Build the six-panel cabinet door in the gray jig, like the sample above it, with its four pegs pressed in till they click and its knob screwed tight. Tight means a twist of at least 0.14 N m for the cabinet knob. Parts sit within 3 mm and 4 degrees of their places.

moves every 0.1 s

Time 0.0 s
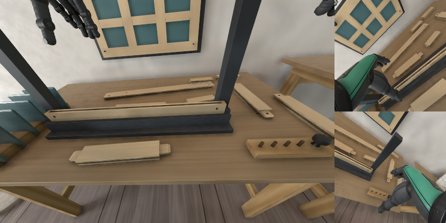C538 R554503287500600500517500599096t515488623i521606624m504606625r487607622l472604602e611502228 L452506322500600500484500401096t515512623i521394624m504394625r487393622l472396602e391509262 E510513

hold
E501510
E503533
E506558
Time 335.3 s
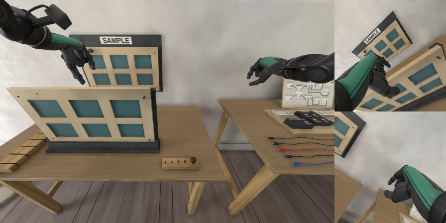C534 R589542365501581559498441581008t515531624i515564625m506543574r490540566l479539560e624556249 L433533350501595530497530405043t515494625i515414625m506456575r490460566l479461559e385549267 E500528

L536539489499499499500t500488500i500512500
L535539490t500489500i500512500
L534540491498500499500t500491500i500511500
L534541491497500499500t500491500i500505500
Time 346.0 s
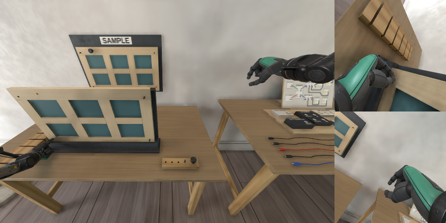C534 R589542365501581559498441581008t515531624i515564625m506543574r490540566l479539560e624556249 L329634363502504600570429502000t515462625i516444626m506456568r490459561l478460555e384564260 E500528

Lt501498499i500502499
Lt499500500i500499500
Lt499501500
Lt500502500i500498500
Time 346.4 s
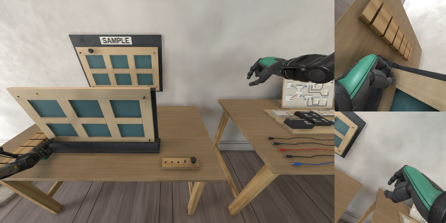C534 R589542365501581559498441581008t515531624i515564625m506543574r490540566l479539560e624556249 L329634363502504600570429502000t515463625i516442626m506456568r490459561l478460555e384564260 E500528

Lt500502500i500498500
Lt500503500i499497500
Lt500505500i499495500m500500502r500500502l500500502
Ll500501503
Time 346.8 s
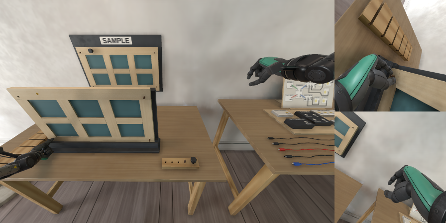C534 R589542365501581559498441581008t515531624i515564625m506543574r490540566l479539560e624556249 L329634363502504600570429502004t515467625i516439626m506456568r490459561l478460555e384564260 E500528

Lm500500502
Lm500500502r500500502l501501502
Lm500500502
Lm500500502r500500502l500500502
L500500497m500500502r500500502l500500501
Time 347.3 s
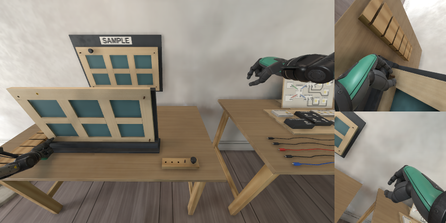C534 R589542365501581559498441581008t515531624i515564625m506543574r490540566l479539560e624556249 L329634363502504600570429502008t515469625i515436626m507456572r490459565l479461559e384564260 E500528

L500500493m500500502
L501498490m500500502r500501501
L504495488
L506492492
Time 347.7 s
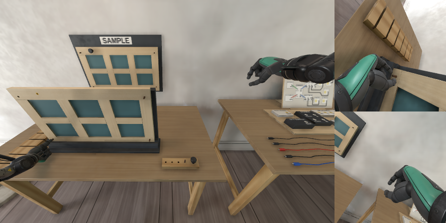C534 R589542365501581559498441581008t515531624i515564625m506543574r490540566l479539560e624556249 L330633358501504600570429502008t515469625i515436626m507456574r490460566l479461560e381561256 E500528

L508492499
L507494506
L503497510
L501499509
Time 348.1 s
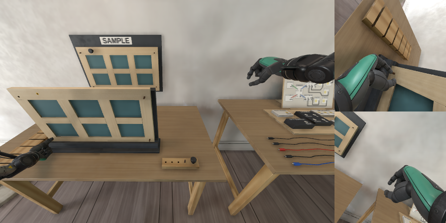C534 R589542365501581559498441581008t515531624i515564625m506543574r490540566l479539560e624556250 L332631360501504600571429502007t515469625i516438625m507456574r490460566l479461560e380559256 E500528

L502499508
L502499508
hold
L503499507500501500500i499497501
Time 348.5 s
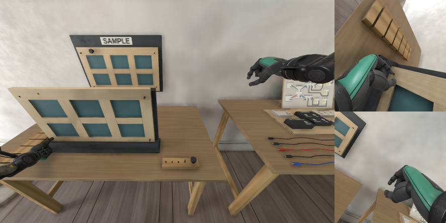C534 R589542365501581559498441581008t515531624i515564625m506543574r490540566l479539560e624556250 L331631361501505600571429503007t515469625i516439625m507456574r490460566l479461560e381559257 E500528

hold
Li499496501
Li499495501
hold
L504500509i499495501
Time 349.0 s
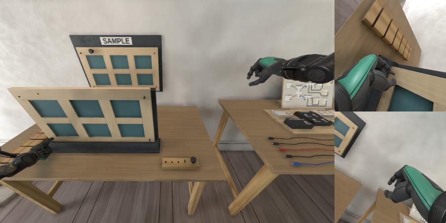C534 R589542365501581559498441581008t515531624i515564625m506543574r490540566l479539560e624556250 L331631361501505600571429503007t515470625i515438625m507456574r490460566l479461560e381559257 E500528

L504500510i499495501
L504499511i499494502
Li499493502
L505499511
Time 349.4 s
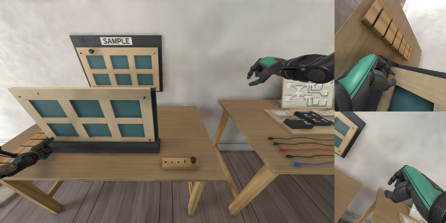C534 R589542365501580559498441580008t515531624i515564625m506543574r490540566l479539560e624556250 L331631362501505600571429503007t515470625i516439624m507456574r490460566l479461560e381560258 E500528

L505499512i499492502
Li498491502
hold
Li498490503
Li498489503
hold
L506499504t500503500i498485502
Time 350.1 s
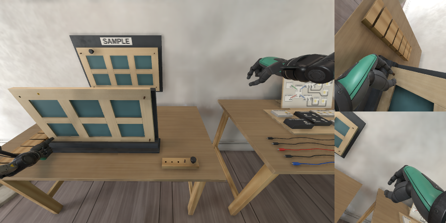C534 R589542365501580559498441580008t515531624i515564625m506543574r490540566l479539560e624556250 L331631361501505600571429503007t515470625i515438625m507456574r490460566l479461560e381560258 E500528

L508498491502501499500i498484502
L513499482503499497500i498486501
L519498477504496495500i500501499
L532497482505491491500i501508499
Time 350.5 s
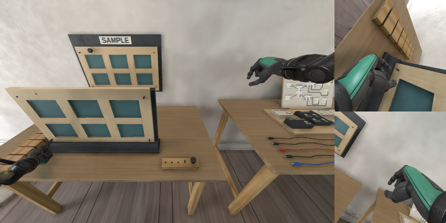C534 R589542365501581559498441581008t515531624i515564625m506543574r490540566l479539560e624556249 L338630353496501600566425503016t515472625i514426626m507456574r490460566l479461560e377555249 E500528

L545497491506486486500i501509499
L555498497507482483500
L559498499508479482500
L560498499508479481500
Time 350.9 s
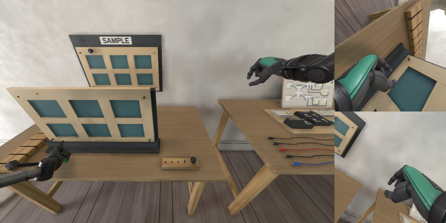C534 R589542365501581559498441581008t515531624i515564625m506543574r490540566l479539560e624556249 L360629351468495595543410510013t515473625i515433626m507456574r490460566l479461560e376553248 E500528

L560498498508479480500e508502521
L560497497507479480500
L560498498507480480500
L560500498507480480500
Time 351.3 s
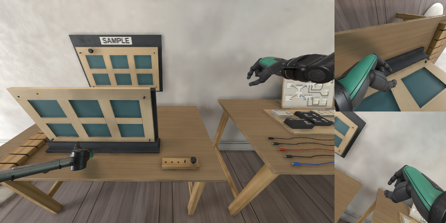C534 R589542365501581559498441581008t515531624i515564625m506543574r490540566l479539560e624556250 L385628349441501580511401509013t515473625i515433626m507456574r490460566l479461560e380555257 E500528

L559499498507480480500
L559499496506480479500
L558500496506481478500e518505525
L557500496506481478500
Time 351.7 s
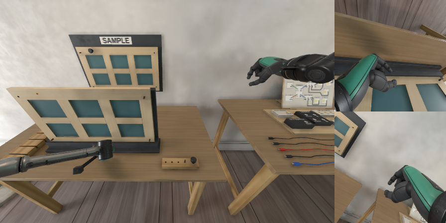C534 R589542365501581559498441581008t515531624i515564625m506543574r490540566l479539560e624556249 L410628346422517561478402499013t515473625i515433626m507456574r490460566l479461560e388558268 E500528

L557500496506481478500
L557501495506481477500
L556501495506481476500
L555501495506481476500
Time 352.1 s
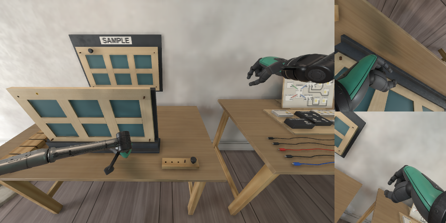C534 R589542365501581559498441581008t515531624i515564625m506543574r490540566l479539560e624556249 L435630343418541539449417480013t515473625i515433626m507456574r490460566l479461560e396563276 E500528

L554501495506481476500
L554501495506481477500e517510511
L554500495506481477500e518510510
L554500496506480477500e519513508
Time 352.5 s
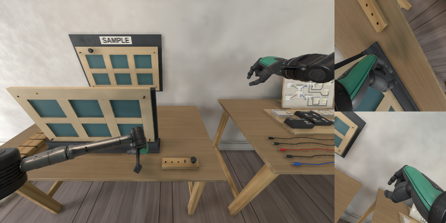C534 R589542365501581559498441581008t515531624i515564625m506543574r490540566l479539560e624556249 L459631340428566521433441456013t515473625i515433626m507456574r490460566l479461560e404568281 E500528

L553500496506479478500e520515507
L553500496507479478500e521516506
L553499496507478479500
L553499497506477479500
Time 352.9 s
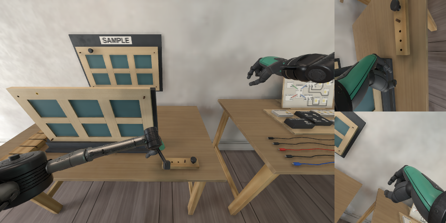C534 R589542365501581559498441581008t515531624i515564625m506543574r490540566l479539560e624556249 L483631338448585507437468429013t515473625i515433626m507456574r490460566l479461560e413574284 E500528

L553499498506476479500
L551497499506475480500
L548496500506474481500
L547496500505474482500e533514501
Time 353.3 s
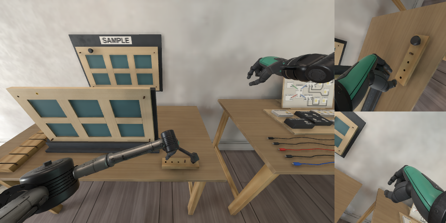C534 R589542365501581559498441581008t515531624i515564625m506543574r490540566l479539560e624556249 L506631337475597499463490408013t515473625i515433626m507456574r490460566l479461560e427583285 E500528

L546496500505474482500e535512500
L543502501505475483500e535513496
L538512500504479485500
L525516499503486490500
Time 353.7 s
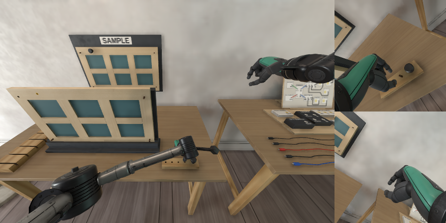C534 R589542365501581559498441581008t515531624i515564625m506543574r490540566l479539560e624556250 L525634337499600500495500400013t515473625i515433626m507456574r490460566l479461560e442588283 E500528

L510515500502494496500
L502510500
hold
hold
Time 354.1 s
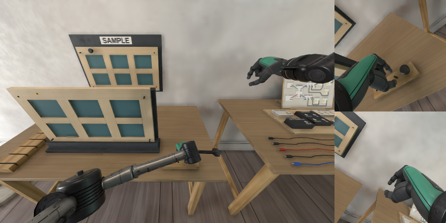C534 R589542365501581559498441581008t515531624i515564625m506543574r490540566l479539560e624556249 L526637337500600501498501400013t515473625i515433626m507456574r490460566l479461560e445591282 E500528

L499500500
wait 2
L499505501
L499511502499499500500t500497500i501505500
L499514502t500494500i501507500
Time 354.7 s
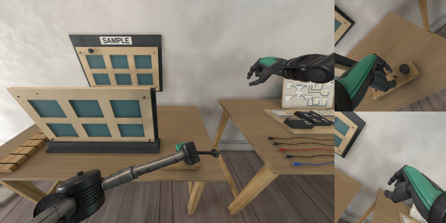C534 R589542365501581559498441581008t515531624i515564625m506543574r490540566l479539560e624556249 L526640338500600500499500400012t515472625i515434626m507456574r490460566l479461560e445591281 E500528

L500513502i501507500
L500508501t500494500i501507500
Lt500494500i501507500
Lt500494500i501507500
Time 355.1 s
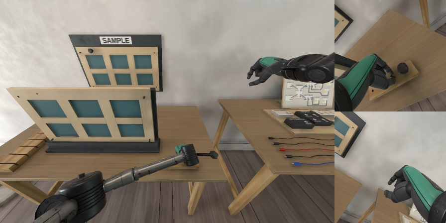C534 R589542365501581559498441581008t515531624i515564625m506543574r490540566l479539560e624556249 L526643338500600500499500400000t515465625i516443626m507456574r490460566l479461560e446592280 E500528

Lt500494499i500506499
Lt500496498i500506498
Lt501495498m500500497r500499498l500499498
Lr500500497l501500497
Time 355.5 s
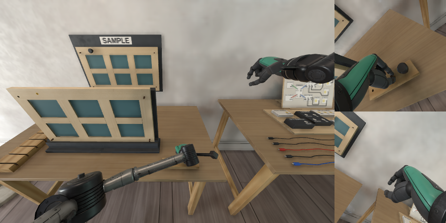C534 R589542365501581559498441581008t515531624i515564625m506543574r490540566l479539560e624556249 L526643338500600500499500400000t515464625i516446626m507456573r490460565l479461559e446592280 E500528

Lm500500497r500500497l501500497
Li501505498m500500497r500500497l500500498
L500495499
L500490499
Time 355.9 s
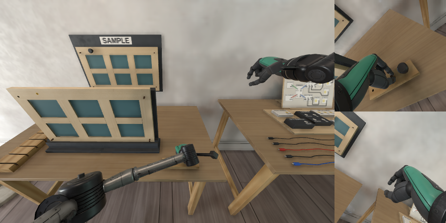C534 R589542365501581559498441581008t515531624i515564625m506543574r490540566l479539560e624556249 L526642338500600500499500400000t515464625i516446626m507456569r490460562l479461556e445592280 E500528

L500484500
L500480500m500500499r500499499l500499499
L500475500e498491508
L499470501
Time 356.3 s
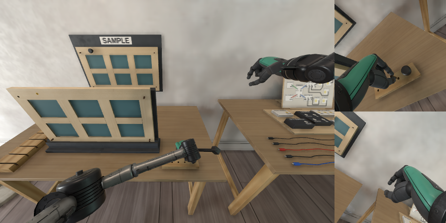C534 R589542365501581559498441581008t515531624i515564625m506543574r490540566l479539560e624556249 L526634338500600500499500400000t515464625i516446626m507456568r490459561l478460555e445589282 E500528

L494468500501498499500
L489466500502497498500
L482461499504495496500
L477455499506493495500
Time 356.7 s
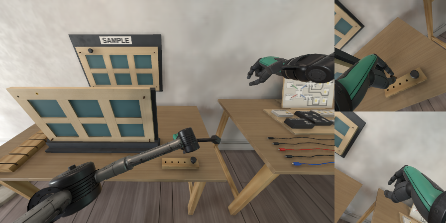C534 R589542365501581559498441581008t515531624i515564625m506543574r490540566l479539560e624556249 L521618338504600504504504400000t515464625i516446626m507456568r490459561l478460555e440587284 E500528

L475453499507493495500e478491503
L474453499507493495500e479490503
L474454499506493495500e481491502
L474455499506493494500e483491502
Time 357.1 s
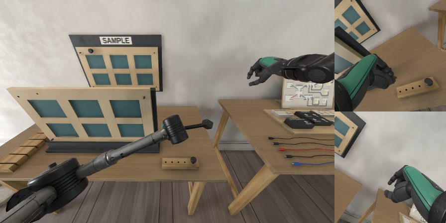C534 R589542365501581559498441581008t515531624i515564625m506543574r490540566l479539560e624556249 L510598338511598515515514402000t515464625i516446626m507456568r490459561l478460555e430584285 E500528

L472455499507493495500e482490501
L470456500507493495500e482490500
L467459500507493496500e480490499
L464462500507493496500
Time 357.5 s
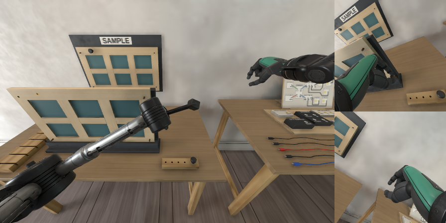C534 R589542365501581559498441581008t515531624i515564625m506543574r490540566l479539560e624556249 L497579339517595527526522406000t515464625i516446626m507456568r490459561l478460555e422579285 E500528

L461464500507493496500
L459467500507494497500
L457471500507494498500
L455473500507494498500e469491486
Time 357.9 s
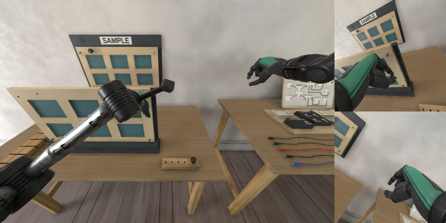C534 R589542365501581559498441581008t515531624i515564625m506543574r490540566l479539560e624556249 L480565339519590539537530412000t515464625i516446626m507456568r490459561l478460555e410576281 E500528

L454475500506495498500e467490482
L453477500506495499500
L452480501507495499500
L451482501507495499500
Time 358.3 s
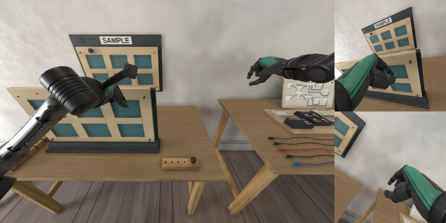C534 R589542365501581559498441581008t515531624i515564625m506543574r490540566l479539560e624556249 L459554340517585549544538419000t515464625i516446626m507456568r490459561l478460555e396573271 E500528

L450484501507496500500
L450486501506496500500e467487459
L450487501506496500500
L449488501507495500500
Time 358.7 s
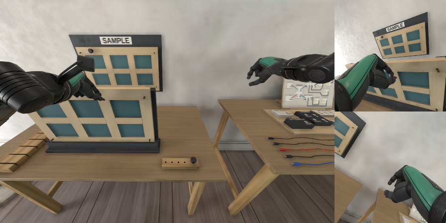C534 R589542365501581559498441581008t515531624i515564625m506543574r490540566l479539560e624556249 L437548341515580558549545425000t515464625i516446626m507456568r490459561l478460555e382568254 E500528

L449490501508496500500
L450490501508496500500e490502460
L451491501508496500500
L448494502508496500500
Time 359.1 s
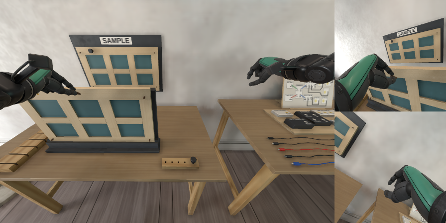C534 R589542365501581559498441581008t515531624i515564625m506543574r490540566l479539560e624556250 L417544342512574566553552433000t515464625i516446626m507456568r490459561l478460555e378569237 E500528

L446496503509496499500
L446498502510495499500
L447501502510495499500e514526485
L448503502511496499500e513522486
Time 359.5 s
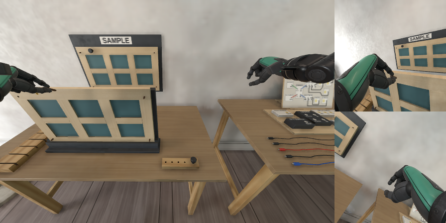C534 R589542365501581559498441581008t515531624i515564625m506543574r490540566l479539560e624556249 L391542343508563578558561445000t515464625i516446626m507456568r490459561l478460555e384583230 E500528

L448506503512496498500e514521488
L448509503513496498500e515520491
L449513504515496498500e515518493
L450517504516497497500e514516496
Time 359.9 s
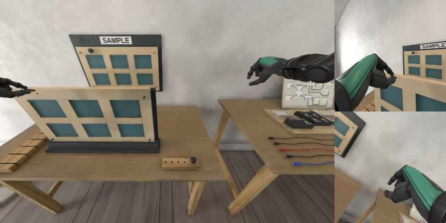C534 R589542365501581559498441581008t515531624i515564625m506543574r490540566l479539560e624556249 L368545345505546589562568461000t515464625i516446626m507456568r490459560l478460555e389591225 E500528

L451520504516497496500e511512499
L452522505517497496500
L453523506517497497500
L453523505517497497500
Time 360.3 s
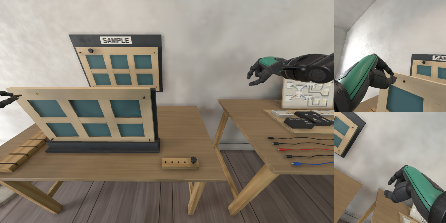C534 R589542365501581559498441581008t515531624i515564625m506543574r490540566l479539560e624556249 L347554348504523597567572480000t515464625i516446626m507456568r490459560l478460555e392593225 E500528

L457521505516497497500
L462518506514497497500
L472512510510498498500
L482508515506499498500
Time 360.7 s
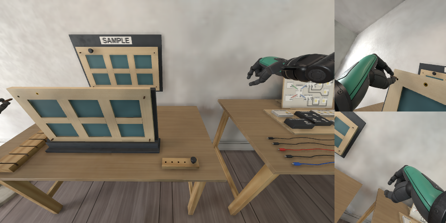C534 R589542365501581559498441581008t515531624i515564625m506543574r490540566l479539560e624556249 L330562351501503600570571497000t515464625i516446626m507456568r490459560l478460555e388588232 E500528

L491503514503499499500
L497500510
L500500505
L501500502
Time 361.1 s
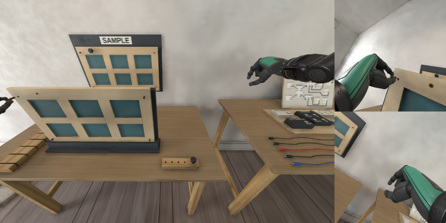C534 R589542365501581559498441581008t515531624i515564625m506543574r490540566l479539560e624556249 L328562356501500600570571499000t515464625i516446626m507456568r490459560l478460555e387586238 E500528

hold
hold
hold
E507497
E523491
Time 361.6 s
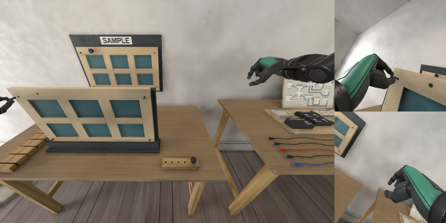C534 R590542365501581559498441581008t515531624i515564625m506543574r490540566l479539560e624556249 L329563357501501600571571499000t515464625i516446626m507456568r490459560l478460555e388587239 E500528

E539485
E541484
hold
hold
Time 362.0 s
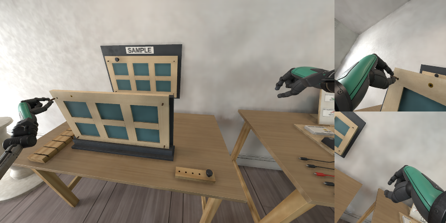C531 R609544350510581558511441580008t515531624i515564625m506543574r490540566l479539560e626558230 L350564381516501599570571488000t515464625i516446626m507456568r490459560l478460555e391588255 E509524

hold
hold
hold
Lt500494498i500504499
hold
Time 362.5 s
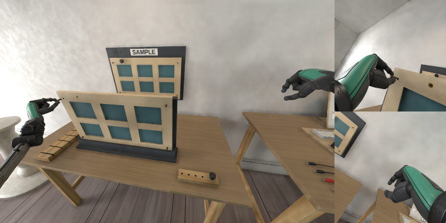C530 R611544348511581558512441580008t515531624i515564625m506543574r490540566l479539560e626558228 L353564384518501598569571487000t515463625i516445626m507456568r490459560l478460555e391588257 E510524

L500499501
L501499502498499500500
L502499504497498500500
L502500505498498500500
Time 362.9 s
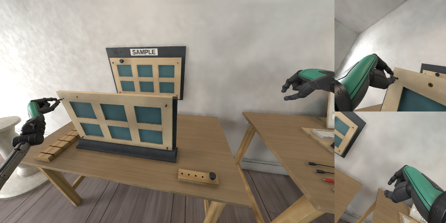C530 R611544348511581558512441580008t515531624i515564625m506543574r490540566l479539560e626558228 L353564385516503599570570486000t515462624i516444626m507456568r490459560l478460555e392589258 E510524

L502500505499498500500
L501500504499499500500
L500499503
L500499504
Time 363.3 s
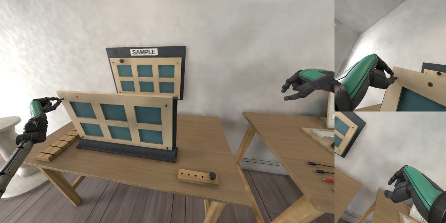C530 R611544348511581558512441580008t515531624i515564625m506543574r490540566l479539560e626558228 L353564386515504599570570487000t515462624i516444626m507456568r490459560l478460555e393589259 E510524

L500500500
hold
hold
hold
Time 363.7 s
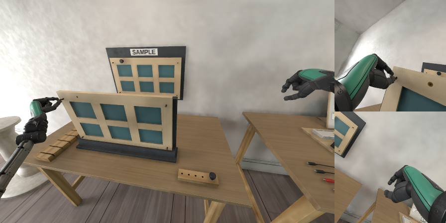C530 R611544348511581558512441580008t515531624i515564625m506543574r490540566l479539560e626558228 L353564386515504599570570487000t515462624i516444626m507456568r490459560l478460555e393590259 E510524

hold
hold
hold
Lt501496499i501506498
L501500501
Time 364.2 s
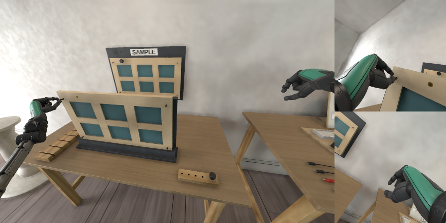C530 R611544348511581558512441580008t515531624i515564625m506543574r490540566l479539560e626558228 L353564386515504599570570487000t515462624i516445626m507456568r490459560l478460555e393589259 E510524

L501500503
L501500504500500501500
L500500500500500500500
L500501499
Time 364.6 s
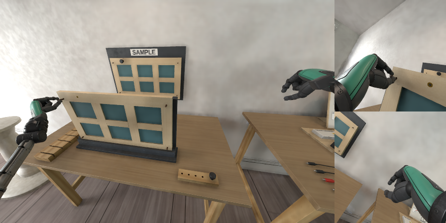C530 R611544348511581558512441580008t515531624i515564625m506543574r490540566l479539560e626558228 L354564387515504599570570487000t515463624i516445626m507456568r490459560l478460555e393589260 E510524

hold
hold
hold
hold
L500500500500500501500
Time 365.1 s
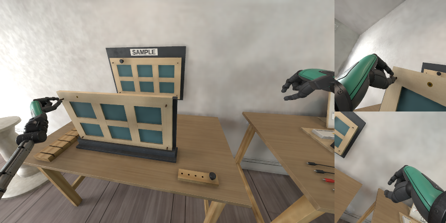C530 R611544348511581558512441580008t515531624i515564625m506543574r490540566l479539560e626558228 L354564387515504599570570487000t515463624i516445626m507456568r490459560l478460555e393590260 E510524

L501500501
L501500502
L501500503499500500500
L501500505
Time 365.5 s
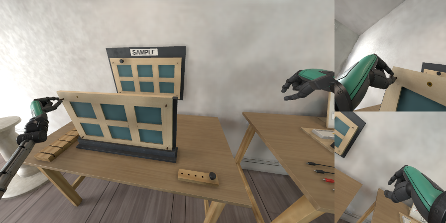C530 R611544348511581558512441580008t515531624i515564625m506543574r490540566l479539560e626558228 L354564387515505599569571487000t515463624i516445626m507456568r490459560l478460555e393589260 E510524

L501500507
L501501507i501504499
L500500504
L500499502
